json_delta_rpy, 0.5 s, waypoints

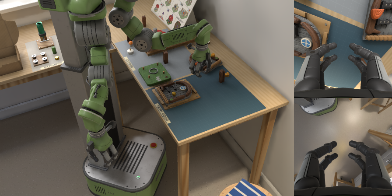R 208 -478 888, 0 0 -100, 97 -24 0, 29, tips 18 -22 146, 18 23 147, -18 23 146, -18 -23 146. L 405 224 827, 0 -1 -100, 46 89 -1, 31, tips 19 23 147, 18 -23 146, -18 -23 147, -18 23 147. Base. Camera 726 -1140 1915, -32 67 -67, 93 37 -7

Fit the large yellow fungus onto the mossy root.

{"right": {"position": {"x": 0.1, "y": 0.2, "z": 0.2}, "thumb": {"thumb_x": 0.0, "thumb_y": 0.3, "thumb_z": 0.0}, "index": {"index_x": 0.0, "index_y": 0.1, "index_z": -0.1}, "middle": {"middle_x": 0.0, "middle_y": -0.6, "middle_z": 0.0}, "ring": {"ring_x": 0.0, "ring_y": -0.1, "ring_z": -0.1}}, "left": {"position": {"x": 64.5, "y": 105.5, "z": -3.8}, "rotation": {"roll": 0.7, "pitch": 0.2, "yaw": 51.5}, "thumb": {"thumb_x": 0.0, "thumb_y": 0.1, "thumb_z": 0.0}, "index": {"index_x": 0.0, "index_y": -0.1, "index_z": -0.1}, "middle": {"middle_x": 0.0, "middle_y": 0.5, "middle_z": 0.0}, "ring": {"ring_x": 0.0, "ring_y": 0.1, "ring_z": -0.1}}, "base": {"forward": 0.1, "left": 0.0, "turn_left": 0.0}}
